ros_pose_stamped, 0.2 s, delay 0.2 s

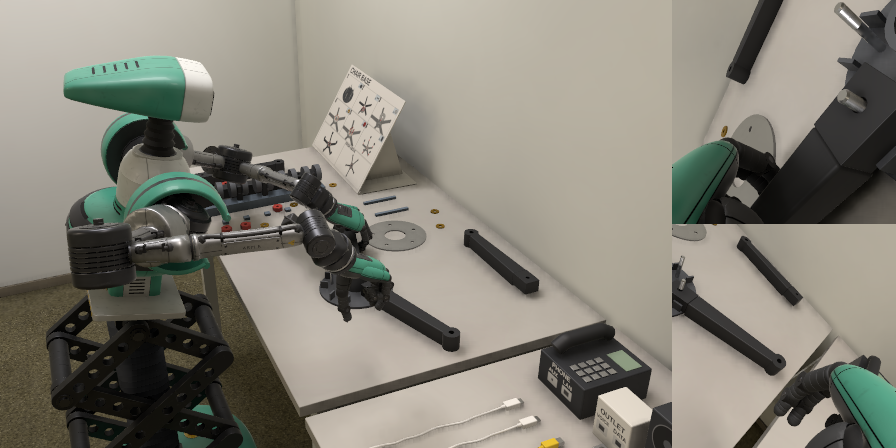R 346 -454 184, 0 0 -100, 96 27 0, 50, tips 15 14 124, 23 79 125, 6 79 125, -10 40 66, -22 39 60. L 525 41 16, 11 30 -95, -95 31 -1, 25, tips 13 -26 124, 23 -66 124, 7 -67 124, -10 -43 56, -22 -42 51. Base. Camera -97 -1513 954, 31 83 -46, 93 -37 -3
right_pose: {position: {x: 0.3463, y: -0.4536, z: 0.1838}, orientation: {x: 0.605, y: 0.796, z: -0.001, w: 0.001}}
right_gripper: {position: 0.0504}
right_thumb: {thumb_x: 0.0148, thumb_y: 0.0140, thumb_z: 0.1243}
right_index: {index_x: 0.0234, index_y: 0.0795, index_z: 0.1255}
right_middle: {middle_x: 0.0061, middle_y: 0.0793, middle_z: 0.1253}
right_ring: {ring_x: -0.0103, ring_y: 0.0399, ring_z: 0.0661}
right_little: {little_x: -0.0216, little_y: 0.0387, little_z: 0.0598}
left_pose: {position: {x: 0.5251, y: 0.0412, z: 0.0158}, orientation: {x: -0.579, y: 0.799, z: 0.093, w: 0.135}}
left_gripper: {position: 0.0253}
left_thumb: {thumb_x: 0.0127, thumb_y: -0.0264, thumb_z: 0.1237}
left_index: {index_x: 0.0233, index_y: -0.0665, index_z: 0.1236}
left_middle: {middle_x: 0.0066, middle_y: -0.0669, middle_z: 0.1239}
left_ring: {ring_x: -0.0101, ring_y: -0.0433, ring_z: 0.0557}
left_little: {little_x: -0.0220, little_y: -0.0419, little_z: 0.0512}
base: {forward: 0.0000, left: 0.0000, turn_left: 0.000}

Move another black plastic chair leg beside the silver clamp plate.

right_pose: {position: {x: 0.3474, y: -0.4531, z: 0.1837}, orientation: {x: 0.605, y: 0.796, z: -0.002, w: 0.001}}
right_gripper: {position: 0.0505}
right_thumb: {thumb_x: 0.0149, thumb_y: 0.0142, thumb_z: 0.1242}
right_index: {index_x: 0.0234, index_y: 0.0801, index_z: 0.1255}
right_middle: {middle_x: 0.0061, middle_y: 0.0790, middle_z: 0.1252}
right_ring: {ring_x: -0.0103, ring_y: 0.0399, ring_z: 0.0660}
right_little: {little_x: -0.0214, little_y: 0.0387, little_z: 0.0599}
left_pose: {position: {x: 0.5237, y: 0.0434, z: -0.0094}, orientation: {x: -0.572, y: 0.806, z: 0.095, w: 0.119}}
left_gripper: {position: 0.0104}
left_thumb: {thumb_x: 0.0174, thumb_y: -0.0579, thumb_z: 0.1111}
left_index: {index_x: 0.0219, index_y: -0.0531, index_z: 0.1202}
left_middle: {middle_x: 0.0061, middle_y: -0.0545, middle_z: 0.1194}
left_ring: {ring_x: -0.0102, ring_y: -0.0436, ring_z: 0.0555}
left_little: {little_x: -0.0212, little_y: -0.0411, little_z: 0.0511}
base: {forward: -0.0001, left: 0.0000, turn_left: 0.000}
